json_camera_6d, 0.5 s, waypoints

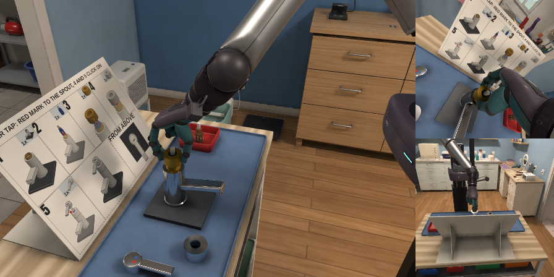R -77 36 774, -1 83 55, -95 -19 26, 34, tips 15 22 124, 24 70 125, 7 71 125, -10 43 56, -22 42 51. Base. Camera 614, 0 -83 -56
{"arm": {"position": [-0.077, 0.036, 0.774], "rotation": [-0.324, 0.521, -0.790, -0.946, -0.187, 0.265], "gripper": 0.034, "thumb": [0.015, 0.022, 0.124], "index": [0.024, 0.070, 0.125], "middle": [0.007, 0.071, 0.125], "ring": [-0.010, 0.043, 0.056], "little": [-0.022, 0.042, 0.051]}, "base": [0.000, 0.000, 0.000]}

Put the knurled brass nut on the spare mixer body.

{"arm": {"position": [-0.077, 0.041, 0.778], "rotation": [-0.692, 0.400, -0.601, -0.722, -0.385, 0.575], "gripper": 0.019, "thumb": [0.016, 0.043, 0.119], "index": [0.022, 0.060, 0.123], "middle": [0.007, 0.062, 0.123], "ring": [-0.010, 0.043, 0.056], "little": [-0.021, 0.041, 0.052]}, "base": [0.000, 0.000, 0.000]}
